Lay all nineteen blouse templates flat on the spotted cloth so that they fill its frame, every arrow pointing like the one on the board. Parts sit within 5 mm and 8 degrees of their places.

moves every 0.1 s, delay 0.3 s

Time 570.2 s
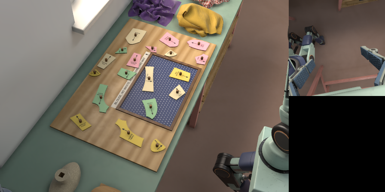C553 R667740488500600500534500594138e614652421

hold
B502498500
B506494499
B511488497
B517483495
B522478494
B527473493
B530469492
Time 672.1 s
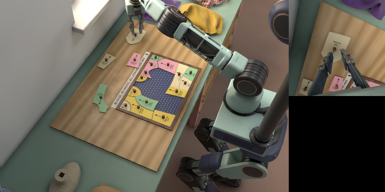C553 R493791574501600499597499524028e530712496

hold
hold
R500507500
R500512500
R500511500
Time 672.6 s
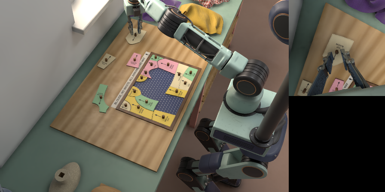C553 R492791575500600500597500526028e530713497

R500506501
hold
hold
hold
R500500500500500500472
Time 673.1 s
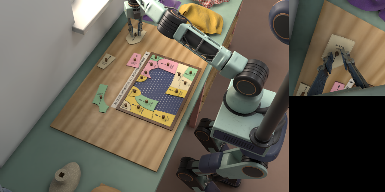C553 R492796575500600500597500525028e530715497

hold
hold
hold
hold
hold
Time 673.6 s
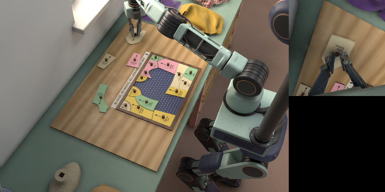C553 R492796575500600500597500525011e530715497

R500498499
R501490497500502500500
R503481493500505500500
R508480482500512500500
R514484470500520500500
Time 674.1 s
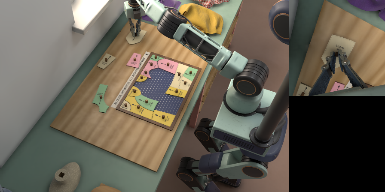C553 R492794575500600500597500524011e530713496

R520491456500528499500e485470448
R525497447499535499500e487474442
R527499441499539499500e491476439
R529499439499541498500e496479439
R529500439499541498500e499483441
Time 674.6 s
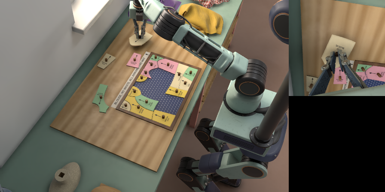C553 R500788556499600500598501482011e524698473

R529501438499541499500e503487441
R528500441499540499500e506491443
R527500442499539499500e508495445
R522502453499532499500
R517506464499524499500
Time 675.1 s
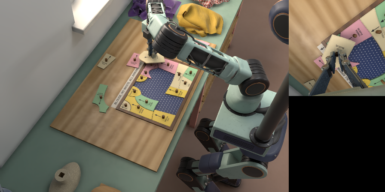C553 R516788522499600500558501418011e524688440

R510509479499515499500
R505510489499508499500
R502508496
R500506499
R500504500
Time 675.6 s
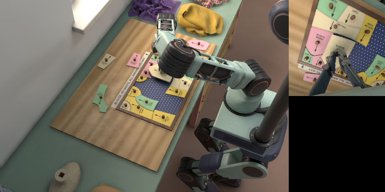C553 R524791505500600499522499402011e527688425

hold
hold
R500500500
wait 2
R500502501
R500505501
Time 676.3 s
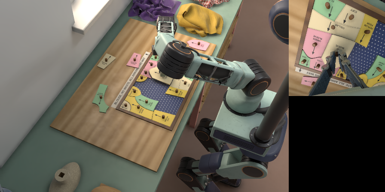C553 R524793505500600499521499402011e526689425

R500506500
R500506500
R500504500
R500502501
hold
hold
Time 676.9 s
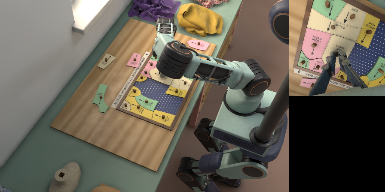C553 R524796505501600499522499402011e525690426

hold
R500500500500500500517
hold
hold
hold
hold
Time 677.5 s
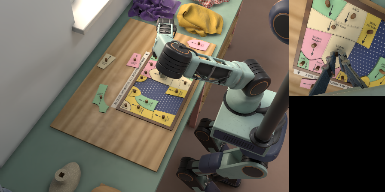C553 R524796505500600499521499402014e525690426

hold
R500495500
R500485500e504496495
R499480500
R498483501
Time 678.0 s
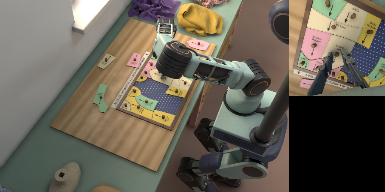C553 R524795505501600499521499402028e526689426

R491489506
R481495514500499500500
R469499524e487512521
R458500532500499500500e483518529
R453501536500498500500e484520535
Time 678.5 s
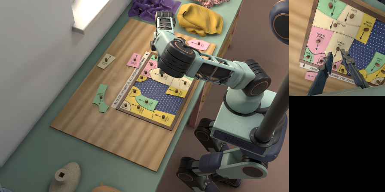C553 R520788508500600499522499402028e526688427

R452501537e486520537
R458502532501498501500e489519533
R469505523e493515524
R481508513e496511515
R491510507e497507507
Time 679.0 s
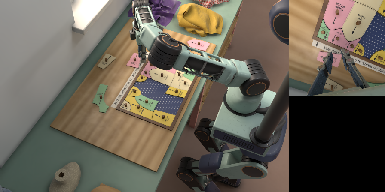C553 R496788527502600499525499403028e518699445

R497508502
R500505500
hold
hold
hold
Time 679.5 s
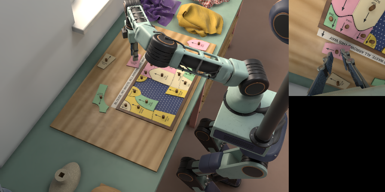C553 R491792531501600499525499403028e517703449

R500505500
R500510500
R500510500
R500506501
hold
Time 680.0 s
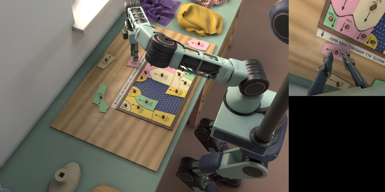C553 R491794530501600499525499403028e517704449

R500501500
hold
hold
R500500500500500500472
hold
hold
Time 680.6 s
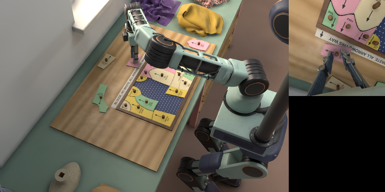C553 R491796531500600500525500403028e516704450

hold
hold
hold
R502494498500499500500
R504485494500496500500
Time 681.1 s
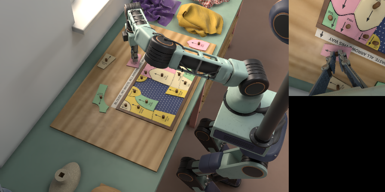C553 R491796531500600500525500403011e516704450

R512479483500488500500e507482481
R523481467500478500500e512475467
R532487454500470499500
R537494448500464499500
R540499445500462499500e531465457
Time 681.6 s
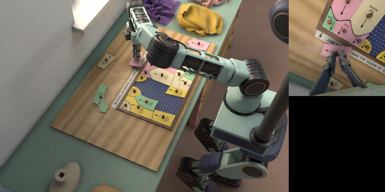C553 R497789523500600500543500410011e520696441

R541500444499462498500e536466459
R541500443499462498500e542465463
R540500444499462499500e548465467
R539502446500463499500e550468472
R536506451500466499500e548473479
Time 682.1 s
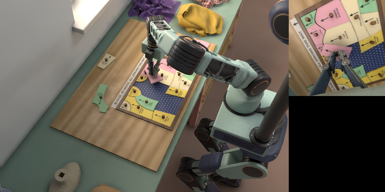C553 R518787493500600500591500458011e538676418

R528509462499474499500
R517512477499484499500
R507511490500493499500
R501508497500498499500
R500505500
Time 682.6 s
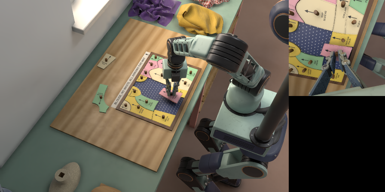C553 R534791470500600500599500511011e560664408

hold
R500501500
hold
hold
hold
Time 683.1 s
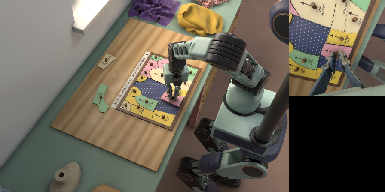C553 R535793470500600500599500513011e558664409

R500504500
R500507500
R501505501
R502502501
hold
hold
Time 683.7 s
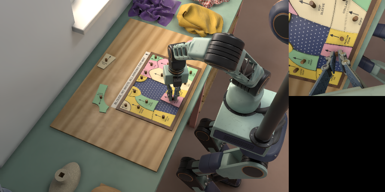C553 R535795470501600500599499513011e556665410

hold
R500500500500500500517
hold
hold
hold
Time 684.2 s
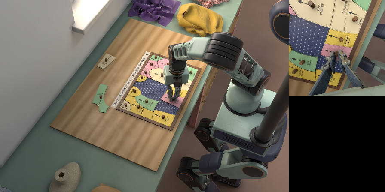C553 R535796470500600500599500513013e556665410

R500495500
R500485500
R499480500
R498483502
R492489507500502500500
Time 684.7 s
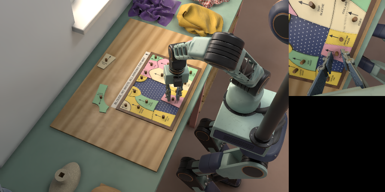C553 R535792470500600500599500513028e559663409

R483495513500504500500e484508502
R471500521500506500500e469515507
R460501530500508500500e460520515
R452500536500509500500e456525520
R448500539500510500500e456528524
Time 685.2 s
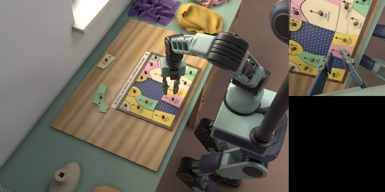C553 R528787475500600500600500507028e555666410

R445500541500511500500e458530528
R446500541500512501500e463530531
R446500541500512502500e467530533
R446500541501511502500e470531536
R445500541501511501500e474533540
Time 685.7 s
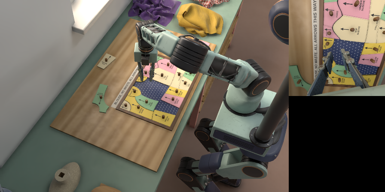C553 R499788497502600499599498487028e531682424

R444500541500511501500e478534546
R446499540500511502500e483534549
R450499537501510502500
R459502530501508502500
R470504522501506502500
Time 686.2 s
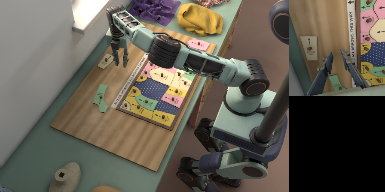C553 R470788519502600499594498466028e518701449

R482506513
R491509505500501502500
R496508501
R498504500
hold
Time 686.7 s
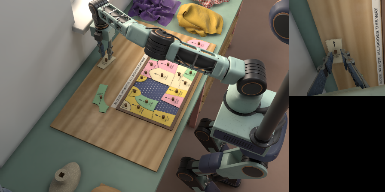C553 R457791530501600499590498457028e516713467

hold
hold
R500505500
R501510501
R500510501
R500506500
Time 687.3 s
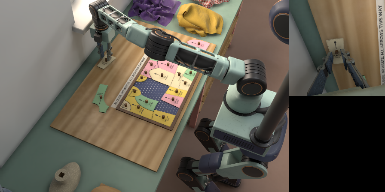C553 R456792530500600499590499457028e516713467

hold
hold
R500500500
hold
R500500500500500500472
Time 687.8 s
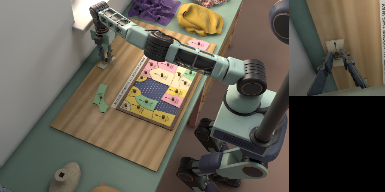C553 R456796530500600499590499457028e516715467

hold
hold
hold
hold
hold
R500499500
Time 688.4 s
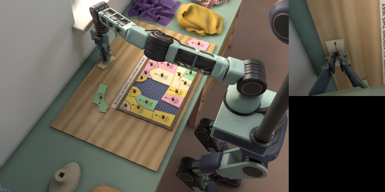C553 R456796530500600499590499457011e516715467

R502490498500498500500
R506480494500496500500
R516478484500490500500e501477472
R526484474500483500500
R536491464500475499500
R544496457500470499500
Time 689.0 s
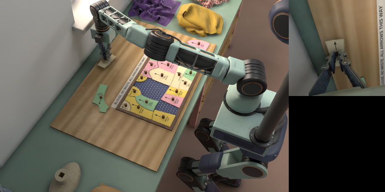C553 R458790528500600499592500462011e516708461

R549500452500467499500e522461447
R550500450500467498500e527463452
R549500452500467498500e532463460
R550500452500466498500e537461467
R550500452500466498500e542461472
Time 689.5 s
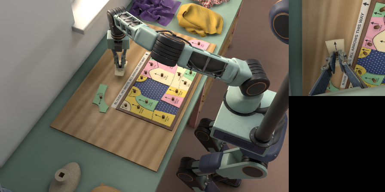C553 R480787506499600500599501513011e526686433

R549500452500467499500e546463478
R550500452500467499500e551464483
R549500453500467498500e553466490
R545503457500470498500e549472497
R537506464499475499500e539479501
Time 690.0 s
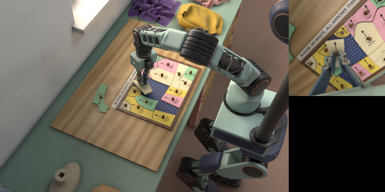C553 R507787479499600501573500569011e551665418

R526509474499482499500
R515511485500489499500
R506509493
R502506498500499500500
hold
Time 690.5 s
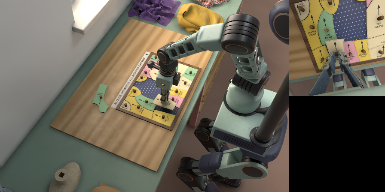C553 R527790460500600500534500594011e568655418

R500502501
hold
hold
hold
R500501499
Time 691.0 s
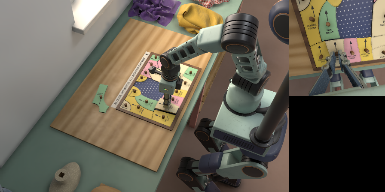C553 R528793459500600501532499595011e567656418

R499503499
R500505500
R500506500
R500505500
R500502500
hold
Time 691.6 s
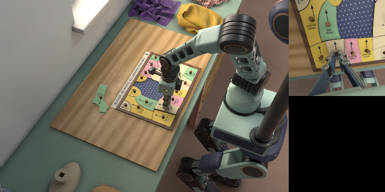C553 R528794459500600501532499595011e565656418

hold
hold
R500500500500500500517
hold
hold
hold
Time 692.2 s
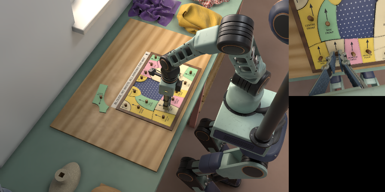C553 R528795459500600501532499595011e565657418

hold
hold
R500495500
R500486500
R500481501
R501483503
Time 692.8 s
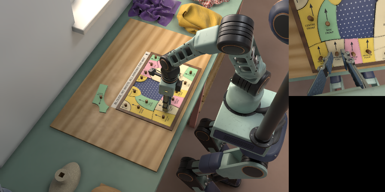C553 R528795459500600501532499595028e566656418

R506489513
R513495529e500496514
R520499544500499500500e492497523
R525501555e488497531
R528501561500499500500e485499535
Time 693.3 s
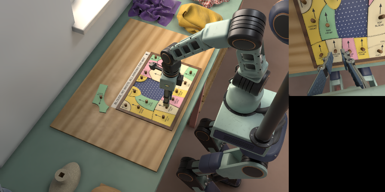C553 R529787463500600501532499595028e572652422

R528500562e483502535
R528500562501499499500e482505535
R528500563501499499500e480508537
R528500563501499500500e480510539
R528500564501499500500
